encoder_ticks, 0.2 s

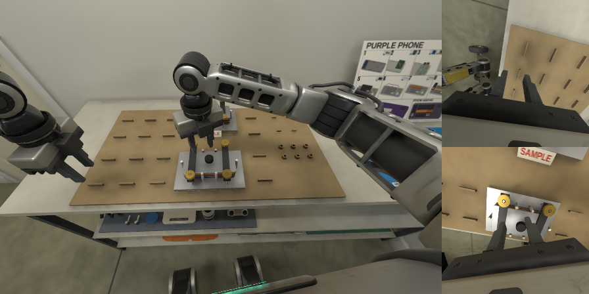R joints 71 15 -73 93 72 -102 56, 429 -12 115, 0 0 -100, 30 -96 0, 39. L joints 92 67 -96 118 89 -86 -47, 383 278 133, 1 0 -100, 99 -14 1, 33. Torso joints 365. Base. Head -10 50. Camera 116 -13 474, 63 -11 -76, -17 -99 0
2858,2213,1214,3101,2865,891,2687,39,3100,2809,952,3389,3055,1071,1513,33,365,0,0,2048,1938,2616

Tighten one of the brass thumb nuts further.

2870,2252,1187,3168,2892,900,2419,39,3100,2809,952,3389,3055,1071,1513,33,365,0,0,2048,1938,2616
